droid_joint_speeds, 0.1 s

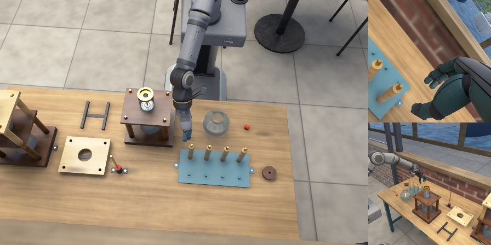R joints 1 46 -12 79 43 25 -48, 642 -50 225, -1 0 -100, 99 13 -1, 38, tips 13 14 104, 18 65 106, 4 65 105. Torso joints 578. Base. Camera 1095 -57 1206, -45 0 -90, -6 100 3

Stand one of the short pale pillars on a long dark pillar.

[-0.03, 0.43, 0.08, -0.32, 0.03, -0.16, 0.03, 0.52, 0.000, 0.000, 0.000, 0.000, 0.000, 0.000, 0.000, 0.000, 0.000, 0.000, 0.000, 0.000, 0.00]
